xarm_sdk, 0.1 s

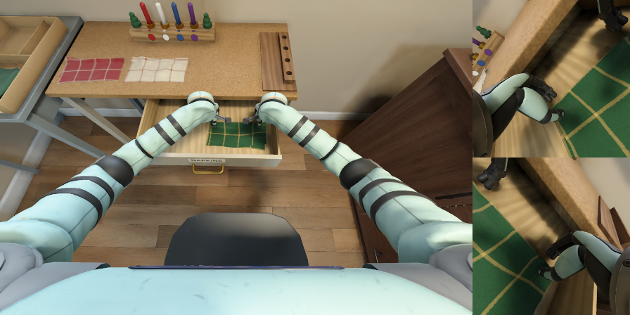R 572 -89 678, -8 0 -100, 100 5 -8, 27, tips 13 19 104, 18 58 105, 3 59 106. L 574 85 678, -8 1 -100, -100 5 8, 26, tips 13 -20 104, 18 -59 105, 3 -59 106. Base. Head 0 55. Camera 176 0 1258, 37 0 -93, 0 -100 0
right.set_servo_cartesian([572.1, -88.8, 678.4, -175.4, -0.2, 92.9])
right.set_gripper_position(282)
right.move_thumb(12.6, 19.4, 103.9)
right.move_index(17.7, 58.5, 105.1)
right.move_middle(3.1, 59.0, 105.7)
left.set_servo_cartesian([574.0, 85.1, 678.5, 175.2, 0.1, -92.8])
left.set_gripper_position(278)
left.move_thumb(12.9, -19.9, 104.0)
left.move_index(17.9, -59.2, 105.4)
left.move_middle(3.5, -58.6, 105.5)
base.move(0.0, 0.0, 0.0)
head.move(0.1, 55.0)

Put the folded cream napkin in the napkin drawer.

right.set_servo_cartesian([572.1, -89.8, 680.6, -175.5, -0.2, 92.8])
right.set_gripper_position(285)
right.move_thumb(12.3, 18.5, 104.4)
right.move_index(17.8, 58.5, 105.1)
right.move_middle(3.1, 59.1, 105.6)
left.set_servo_cartesian([573.9, 85.1, 680.8, 175.2, 0.1, -92.8])
left.set_gripper_position(279)
left.move_thumb(13.0, -19.7, 104.1)
left.move_index(17.8, -59.7, 105.0)
left.move_middle(3.4, -58.5, 105.5)
base.move(-0.1, -0.1, 0.0)
